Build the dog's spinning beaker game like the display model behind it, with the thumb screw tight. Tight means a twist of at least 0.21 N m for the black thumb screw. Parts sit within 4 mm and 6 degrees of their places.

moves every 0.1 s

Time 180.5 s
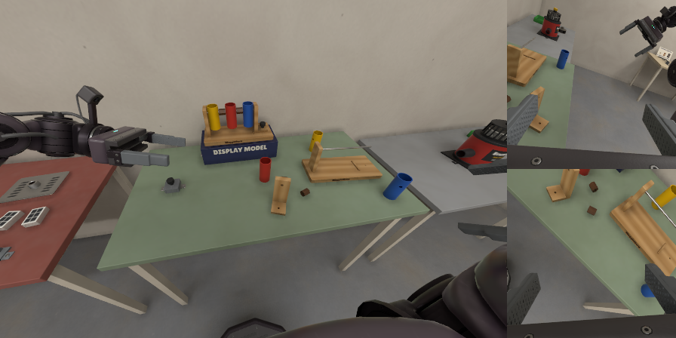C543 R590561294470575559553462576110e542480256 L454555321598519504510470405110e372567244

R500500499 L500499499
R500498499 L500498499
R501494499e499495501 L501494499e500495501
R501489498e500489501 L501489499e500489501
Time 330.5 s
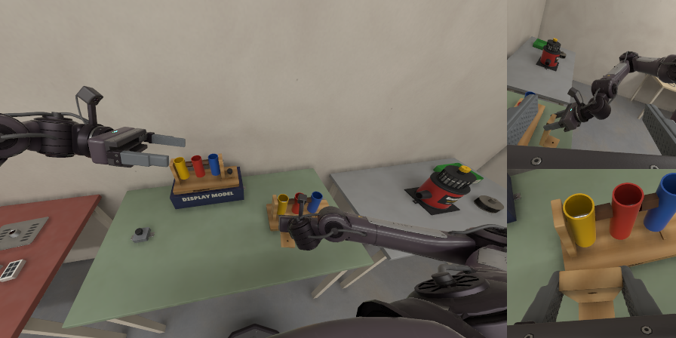C543 R532649338504575566600500494056e613583277 L454555321598519504510470405110e375567243

B493435516
B493436516
B493438516
B493440516
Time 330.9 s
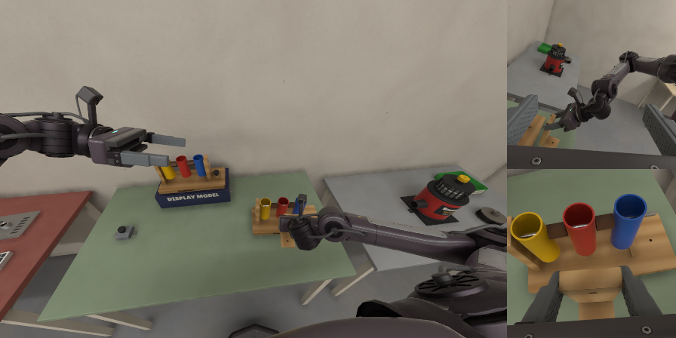C543 R531649338504575566600500494056e609583275 L454555321598519504510470405110e371567243

B493442515
B494445515
B494448514
B494452512
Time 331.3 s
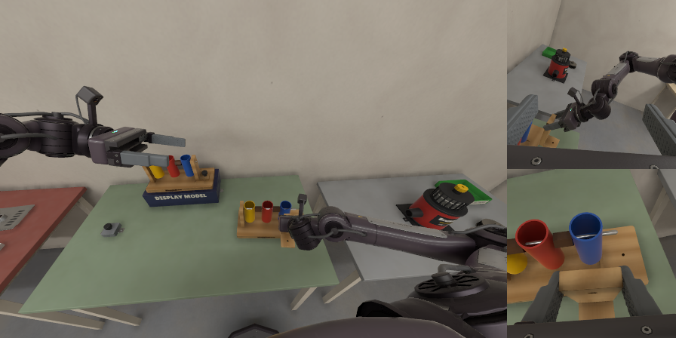C543 R531649338504575566600500494056e609583275 L454555321598519504510470405110e371567244

B495457511
B496462510
B496467509
B496472507
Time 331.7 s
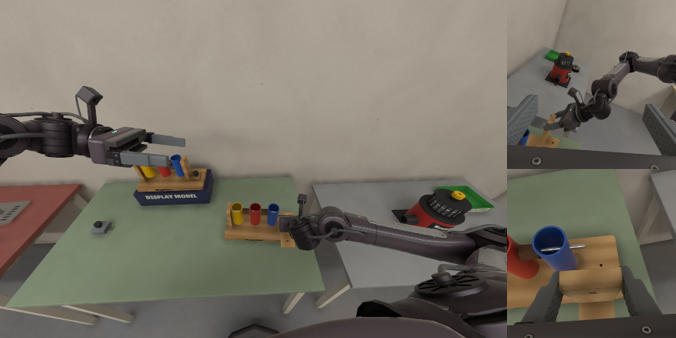C543 R531649337504575566600500494056e609583275 L454555321598519504510470405110e371567243

B497478506
B498484504
B499490502
hold
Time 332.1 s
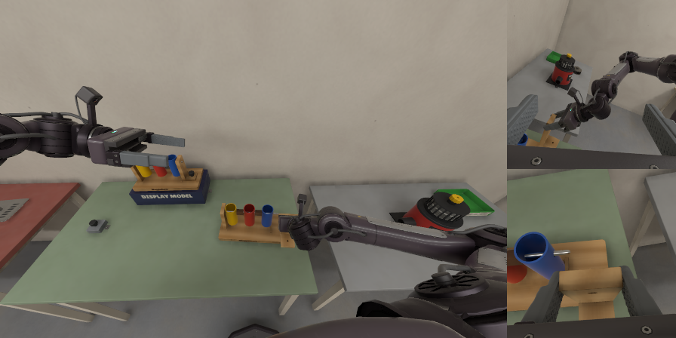C543 R531649337504575566600500494056e609583275 L454555321598519504510470405110e371567243

hold
hold
hold
hold
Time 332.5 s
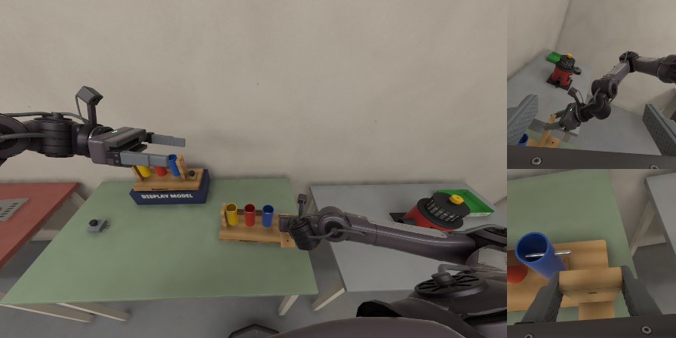C543 R532649338505575566600500494056e610583275 L454555321598519504510470405110e372567244

hold
hold
hold
hold
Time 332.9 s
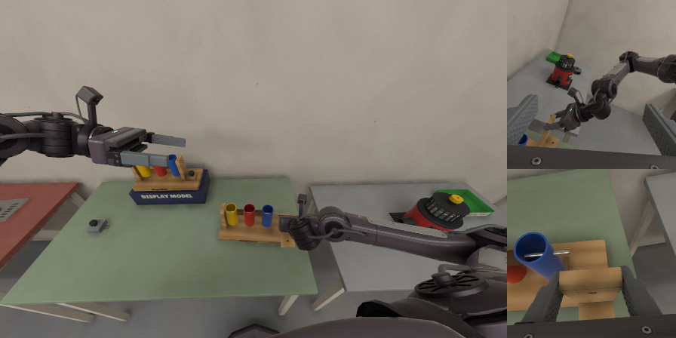C543 R531649337504575566600500494056e610583275 L454555321598519504510470405110e372567243

hold
hold
hold
hold
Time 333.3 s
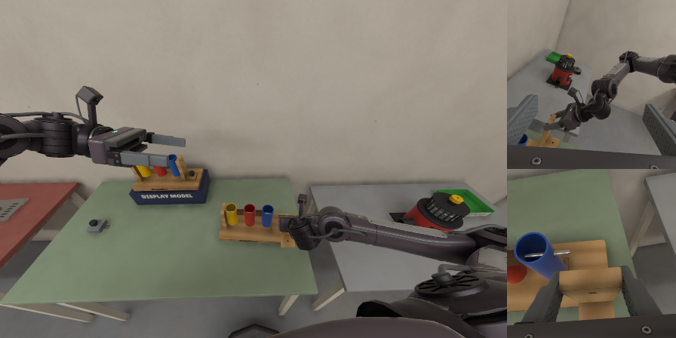C543 R532649338504575566600500494056e610583275 L454555321598519504510470405110e372567243

hold
hold
hold
hold
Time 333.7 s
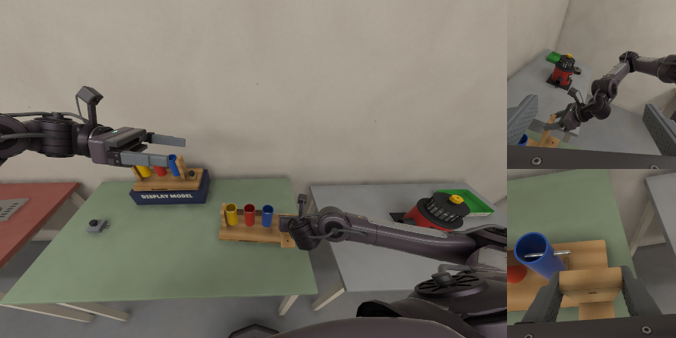C543 R532649337504575566600500494056e610583275 L454555321598519504510470405110e372567243

hold
hold
hold
hold
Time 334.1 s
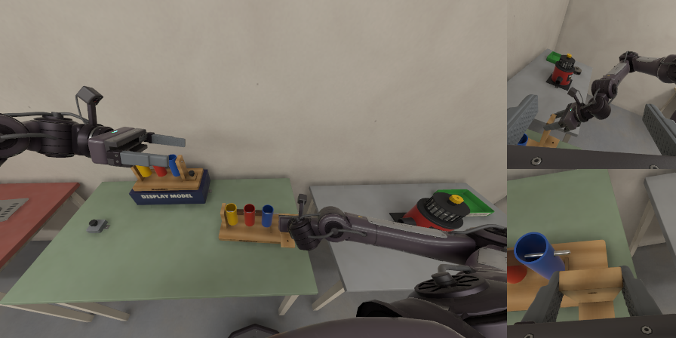C543 R531649337504575566600500494056e610583275 L454555321598519504510470405110e372567243

hold
hold
hold
hold
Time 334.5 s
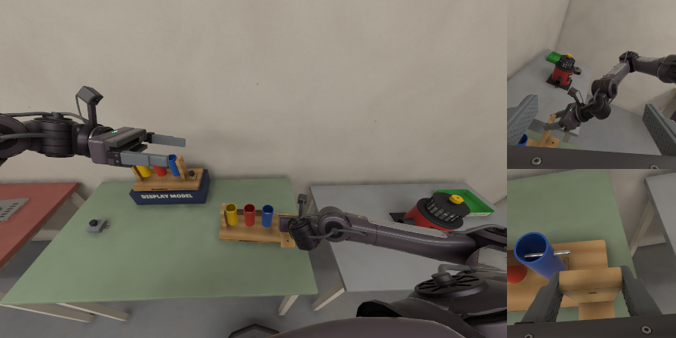C543 R532649337504575566600500494056e610583275 L454555321598519504510470405110e372567243

hold
hold
hold
hold
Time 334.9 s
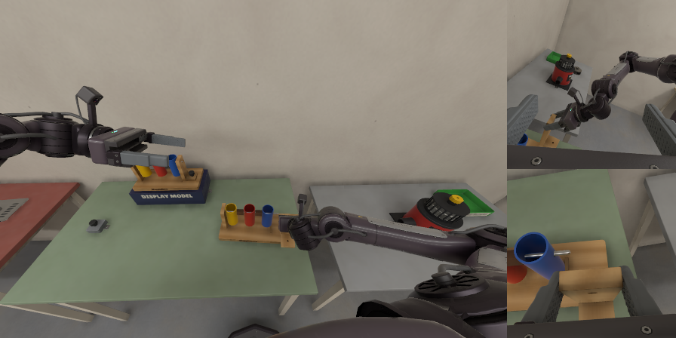C543 R532649337504575566600500494056e610583275 L454555321598519504510470405110e372567243

hold
hold
hold
hold
